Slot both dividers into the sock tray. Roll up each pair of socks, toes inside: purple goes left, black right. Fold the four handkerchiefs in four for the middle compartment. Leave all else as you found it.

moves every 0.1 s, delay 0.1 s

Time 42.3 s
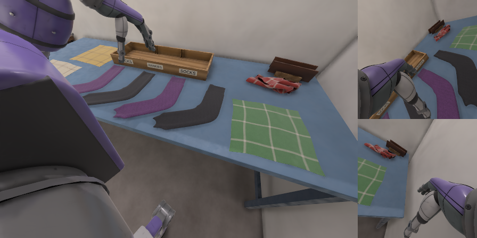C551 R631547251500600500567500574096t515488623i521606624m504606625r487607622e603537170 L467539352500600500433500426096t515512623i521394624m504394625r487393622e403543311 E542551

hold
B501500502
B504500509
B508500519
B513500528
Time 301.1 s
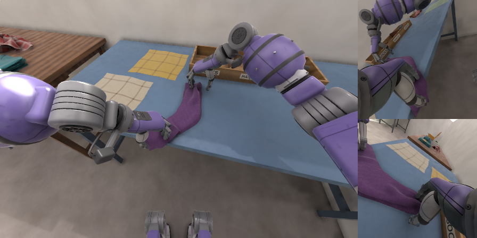C554 R523581357500600500405500532054t515512625i521581625m504582625r487582621e582549290 L481585294497600498416496445052t515487625i521420625m503419625r488419622e388529270 E500554

R509474483500506500500 L502489505501500499500
R512482475500509500500t500499500i500502501m500501500r500502500 L502493505501500499500m501499500r500499500
R514488470500510500500 L501495505501500499500i500499500
R513492469499509500500t500498500m500502500r500502500 L501495504501500499500t500501500i500499500
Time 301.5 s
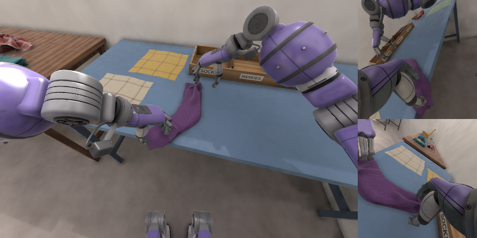C554 R528572347500600500410500544056t515512625i521583626m504582625r487583621e593548283 L482581296498600499416498445053t515487625i521419625m504419625r487418622e388528271 E500554

R513493468499509500500r500501500 L501496504501500498500
R514494468499510500500t500498500i500501500m500502500r500501500e527496476 L501496504501500498500t500501500i500499500m500499500r500499500
R514494467499510500500m500501500r500501500e528492474 L501496505
R513494468499509500500t500498500i500502500m500501500r500502500e524492475 L501496505501500499500t500501500i500499500
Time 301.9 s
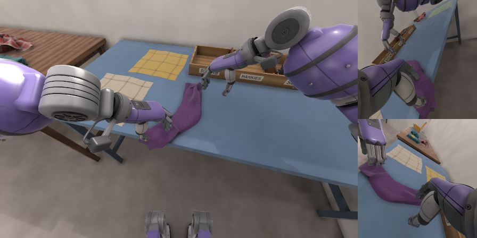C554 R534569333500600500417500556059t515510625i521584626m504584625r487585621e605547273 L482580298501600500416501445055t515488624i521418625m504418625r487418622e388528271 E500554

R513494470500509500500r500501500 L501496505501500498500r500499500
R512495473500508500500m500501500r500501500 L501496504
R510495478499507500500 L501497503501500499500
R506497486499505500500 L500498502
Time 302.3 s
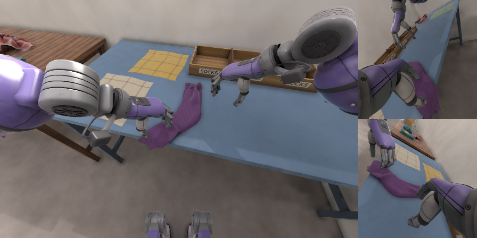C554 R539567321500600500425500567062t515508625i521585626m504585625r487586621e613544263 L483578300503600502416503445056t515489625i521418625m504418625r487417622e387527270 E500554

R503498494
R501500498
hold
hold
B499500499
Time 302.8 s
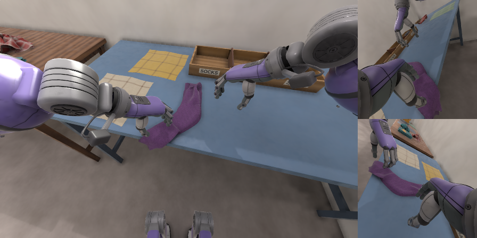C554 R540567319500600500427500568062t515508625i521585626m504585625r487586621e614543261 L483578300503600502416503445056t515489625i521418625m504418625r487417622e387527270 E500554

B491501494
B477504484
B462507473
L500499497 B451510466
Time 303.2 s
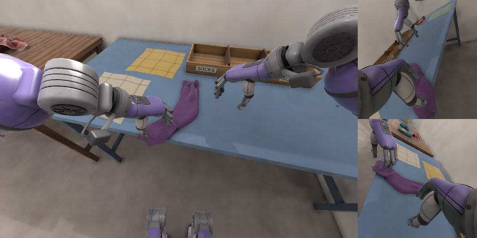C554 R540567319500600499427501568062t515508625i521585626m504585625r487586621e614543260 L483578300503600501416503445056t515489625i521418625m504418625r487417622e387527269 E500554

L500499498 B449510464
B455509468
B464507474
B479504485
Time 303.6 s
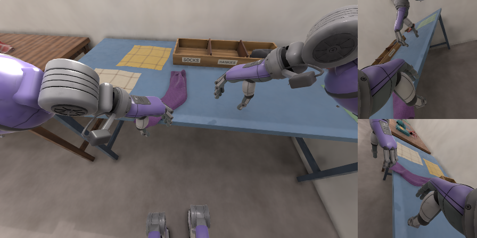C554 R540567319500600500427500568062t515508625i521585626m504585625r487586621e614543265 L483578300503600502416503445056t515489625i521418625m504418625r487417622e387527271 E500554

hold
hold
hold
hold
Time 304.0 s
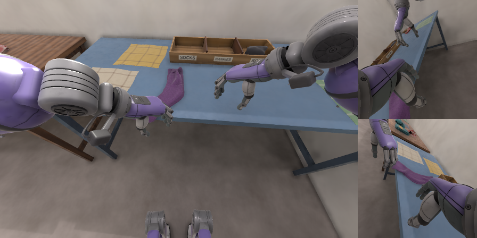C554 R540567319500600499427500568062t515508625i521585626m504585625r487586621e614543261 L483578300503600502416503445056t515489625i521418625m504418625r487417622e387527270 E500554

hold
hold
hold
hold
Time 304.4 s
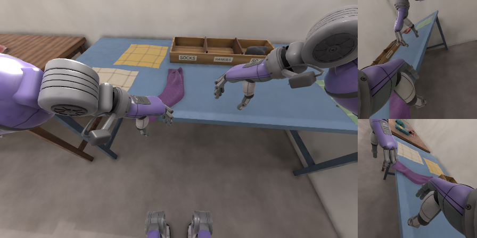C554 R540567319500600499427500568062t515508625i521585626m504585625r487586621e614543261 L483578300503600502416503445056t515489625i521418625m504418625r487417622e387527270 E500554

L501501500500500498500
L502503502500500496500
L503505504500501493500
L504506505500501490500
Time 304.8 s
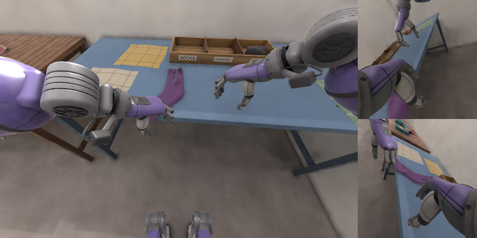C554 R540567319500600500427500568062t515508625i521585626m504585625r487586621e614543261 L484579301509600502416508446056t515489625i521418625m504418625r487417622e386529269 E500554

L503507507501500487500
L502509508502500485500
L499510509503500484500
L494510510505498483500
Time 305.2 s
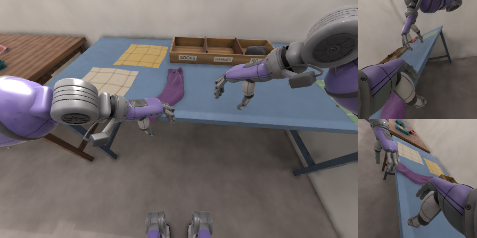C554 R540567319500600500427500568062t515508625i521585626m504585625r487586621e614543261 L486582304530595504420527447056t515489625i521418625m504418625r487417622e383534262 E500554

L489511511507497482500
L485511509508496483500
L479511507510495483500
L473511504511494485500
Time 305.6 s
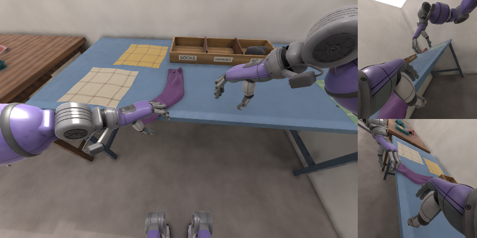C554 R540567319500600500427500568062t515508625i521585626m504585625r487586621e614543261 L480587309553583517434553447056t515489625i521418625m504418625r487417622e378537251 E500554

L469510500512494487500
L467508497513494489500
L465507494513493490500
L465506490512493492500
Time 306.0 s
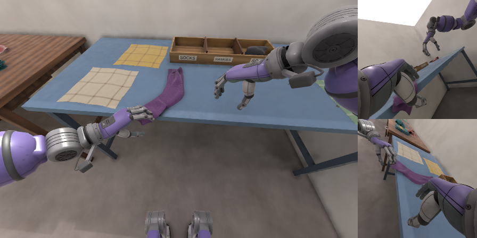C554 R540567319500600500427500568062t515508625i521585626m504585625r487586621e614543261 L468590309562570535447571453056t515489625i521418625m504418625r487417622e376537243 E500554

L467504488511494494500
L471502488510495496500
L475500488509495497500
L481500489507496498500
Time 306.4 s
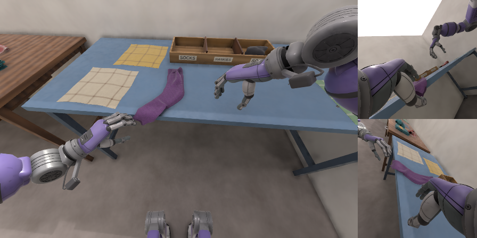C554 R540567319500600500427500568062t515508625i521585626m504585625r487586621e614543261 L453591304564556552458582462056t515489625i521418625m504418625r487417622e374534233 E500554

L486500492505498499500
L492500496502499499500
L497500499
L500500500500500500500
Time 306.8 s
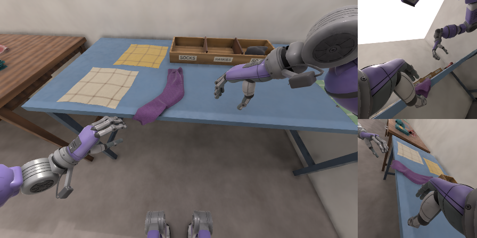C554 R540567319500600500427500568062t515508625i521585626m504585625r487586621e614543261 L449590302563553556460585465056t515489625i521418625m504418625r487417622e373533231 E500554

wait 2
L500500500
Lt500502500i500498500m500498500r500498500
L501500501
L501501502501500499500t500502500i500498500
L502502504502500498500t500504500i500496500m500496500r500497500
L503503505502500498500t500502500i500498500m500498500r500498500
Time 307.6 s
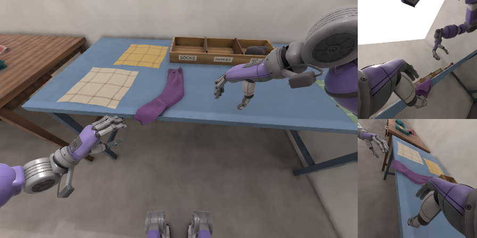C554 R540567319500600500427500568062t515508625i521585626m504585625r487586621e614543261 L449591303564551557461586466061t515491625i521415625m504415625r487414622e374534232 E500554

L503502506502500498500t500505500i500495500m500495500r500495500
L502502505502500498500t500502500i500498500m500498500r500498500
L503502505502500498500t500506500i500494500m500494500r500494500
L503503505501500498500t500503500i500498500m500498500r500498500
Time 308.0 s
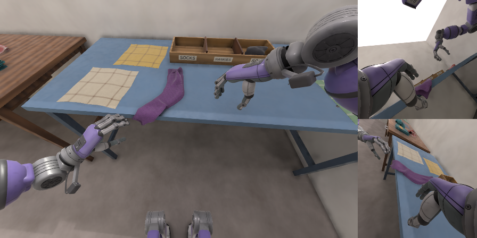C554 R540567319500600500427500568062t515508625i521585626m504585625r487586621e614543261 L451592305566548559464588469070t515495625i521410625m504411625r487410622e374537235 E500554

L503503505501500498500t500507500i500494500m500493500r500494500
L503502506502500498500t500503500i500498500m500497500r500498500
L503502506502500498500t500507500i500493500m500493500r500493500
L503502505502500498500t500503500i500497500m500497500r500497500
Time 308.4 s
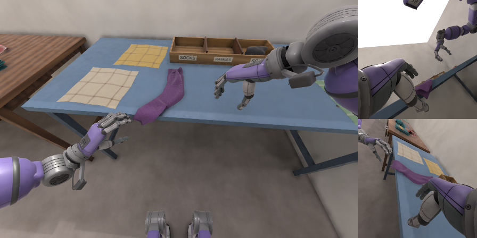C554 R540567319500600500427500568062t515508625i521585626m504585625r487586621e614543261 L452593307567544559467590471083t515502625i521405626m504405625r487404622e375541238 E500554

L503502505502499498500t500506500i500494500m500494500r500493499
L503502505502500498500t500503500i500497500m500497500r500497499
L503502505502500498500t500506499i500495499m500494500r500494500
L503502506502500498500t500502500i500498500m500497500r500497500
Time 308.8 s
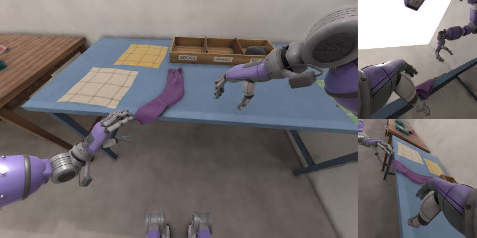C554 R540567319500600500427500568062t515508625i521585626m504585625r487586621e614543261 L453593310568540561470592474095t515508624i521398625m504399625r487398621e377544241 E500554

L505503507501500498500t500504499i500496499m500495500r500495500
L507502509501500498500
L511502513e506508514
L514502516501500499500
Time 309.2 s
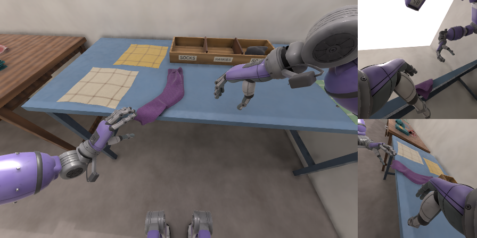C554 R540567319500600500427500568062t515508625i521585626m504585625r487586621e614543261 L457594314570537562472593475096t515512623i521395624m504394625r487393621e379547245 E500554

L516501517
L516501516501499500500
L516501517501499500500
L516501516501500499500
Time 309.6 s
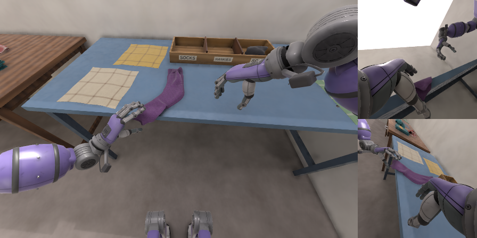C554 R540567319500600500427500568062t515508625i521585626m504585625r487586621e614543261 L464595321570536562473593476096t515512623i521395624m504394625r487393621e383552251 E500554

L515500515
L514500514
L510501511
L507501508
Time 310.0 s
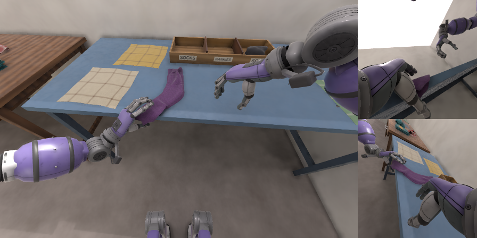C554 R540567319500600500427500568062t515508625i521585626m504585625r487586621e614543261 L469595327570535562474594477096t515512623i521395624m504394625r487393621e385555255 E500554

L504500504500500499500
hold
L500500500
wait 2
L499498498t501498501i500501501m500501500r500504500
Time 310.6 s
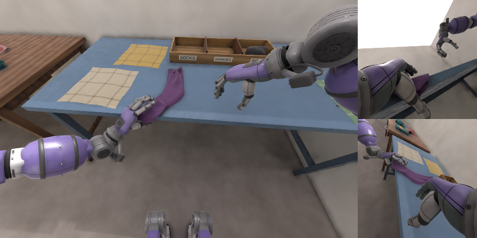C554 R540567319500600500427500568062t515508625i521585626m504585625r487586621e614543261 L471595328570534562475594477096t515512623i521395624m504394625r487393621e387556257 E500554

L499495496t501492502i500504501m500502500r500506500
L499494494501500501500t500497501i500503501m500504500r500503500
L498495491t500493502i500507501m500504500r500506500
L497496490500500500500t500499500i500503500m500502500r500502500
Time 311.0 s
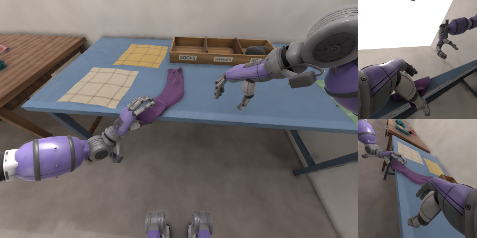C554 R540567319500600500427500568062t515508625i521585626m504585625r487586621e614543261 L470593326570534563474594478095t515507624i521398625m504397625r487398622e386555256 E500554

L498496490t500497500i500504500m500505500r500504500
L498496491m500505500
L498497493t500497499i500504500m500505500r500505500
L498498495t500497500i500504500m500505500
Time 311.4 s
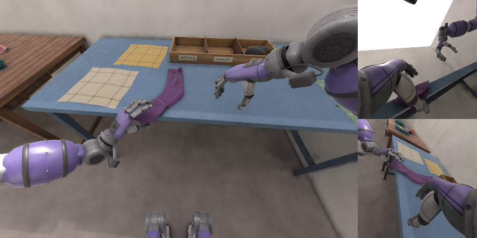C554 R540567319500600500427500568062t515508625i521585626m504585625r487586621e614543261 L469591322570534563474594477085t515503625i521404626m504403625r487404621e383553252 E500554

L498498496t500496500i500504500m500505500r500505500
L498497496t500495500i500504500m500505500
L498497496t500495500i500502500m500501500r500504500
L499497497t500488500i500506500m500503500r500505500
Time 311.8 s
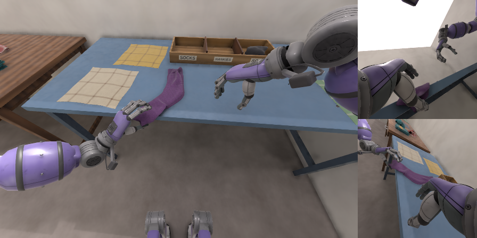C554 R540567319500600500427500568062t515508625i521585626m504585625r487586621e614543261 L468590320570534563474594477075t515498625i521409626m504408625r487408621e382552251 E500554

L499497498t500498500i500503500m500505500
L498498498499500501500t500497500i500504500r500504500
L498498498t500497500i500504500m500505500r500505500
L499497498499500501500t500497500m500505500r500505500
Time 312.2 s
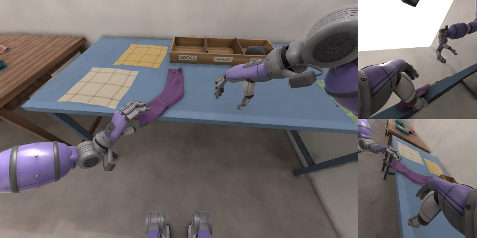C554 R540567319500600500427500568062t515508625i521585626m504585625r487586621e614543261 L467589319570535562473594477063t515492625i521414626m504413625r487415621e381550249 E500554

L500497499t500497500i500504500m500505500r500505500
L499498499499500501500t500497500i500504500m500505500r500504500
L498498499t500497500i500505500m500505500r500503500
L499498499t500496500r500502500
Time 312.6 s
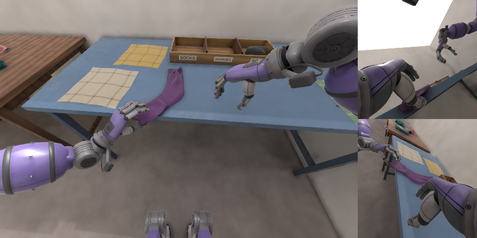C554 R540567319500600500427500568062t515508625i521585626m504585625r487586621e614543261 L467588319569537562472593475054t515488625i521419626m504419625r487420621e381549249 E500554

Lt500498500i500501500m500501500r500504500
Lt500490499i500506499m500503499r500506500
Lt500498500i500502500m500501500r500501500
Lt500501500i500499500r500498500
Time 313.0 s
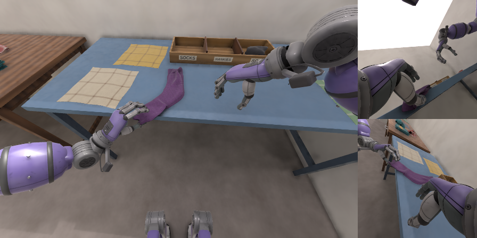C554 R540567319500600500427500568062t515508625i521585626m504585625r487586621e614543261 L467588318569537562472593475043t515482624i521424625m504423625r487425622e380549248 E500554

Li500497500
Lr500498500
hold
hold
R493502503t500502500i500501500m500499500r500499500 L499500500t500501500i500499500m500498500r500499500
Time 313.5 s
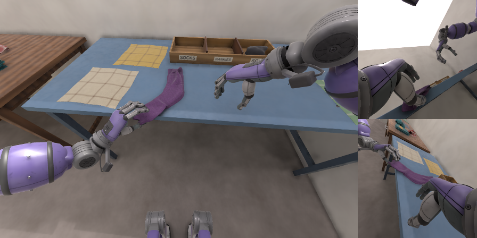C554 R540567319500600500427500568062t515508625i521585626m504585625r487586621e614543261 L467588318569537562472593475048t515485625i521422625m504422625r487421621e380549248 E500554

R484503507t501508500i500497500m500498500r500496500 L499501499t500502500i500498500m500497500r500497500
R476505510499500499500t500503500m500497500 L498502499t500503500i500497500e500497502
R470506512t500503500m500495500r500495500 L498503499m500498500
R468507513499500499500i500497500r500497500 L498502499t500503500i500497500m500497500r500497500
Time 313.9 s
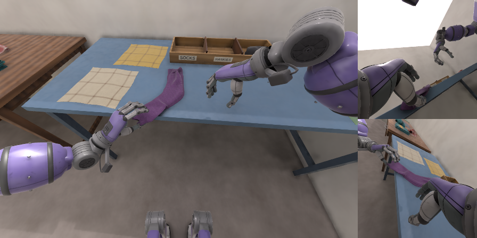C554 R530569323501600498427502568054t515513625i521583626m504582625r487582621e607547270 L466589318569537562472593475053t515487625i521419625m504419625r487419621e380548249 E500554

R468507513t500504500m500499500r500496500 L498502499501500499500
R468506513500500499500t501512498i500494499m500498499 L497502499t500504500i500497500m500496500r500496500
R469506513500500499500t500503500i500496500m500495500r500496500 L498503499t500502500m500498500r500498500
R469507514500500499500t500501500i500495500r500497500 L498503499t500504500i500496500m500496500r500497500
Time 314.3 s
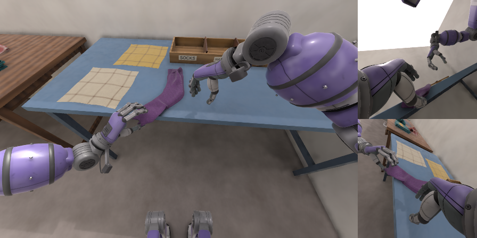C554 R516572329502600497427504568042t516521624i521577625m504578625r487577622e595550281 L465590318569536562473593476060t515491625i521416625m504415625r487415622e380549249 E500554

R468507514499500499500t499501500i500495500m500496500r500495500 L498502499i500498500m500498500
R469506513499500499500t500501500i500498500m500499500 L498502499500500499500t500504500i500496500m500496500r500496500
R469507512500499499500t500508499i500496499m500498499r500495500 L498503499501500499500
R471509512500499499500t500503500i500496500m500495500r500497500 L498503499t500504500i500496500m500496500r500496500
